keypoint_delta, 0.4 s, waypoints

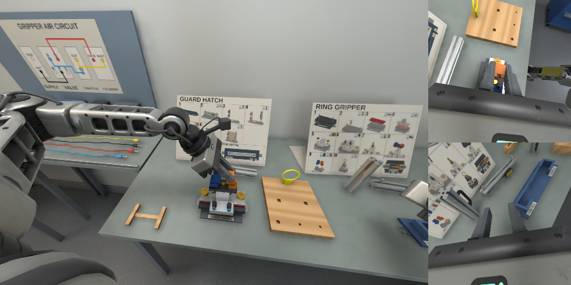R 534 332 191, 68 58 46, 56 0 -83, 32. L 47 320 267, 65 76 -8, -12 0 -99, 17. Base. Head 22 38. Camera 492, 0 61 79, 100 0 0

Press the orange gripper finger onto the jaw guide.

R500500501501501500501500500 L502496500498502517494502483 B500500500
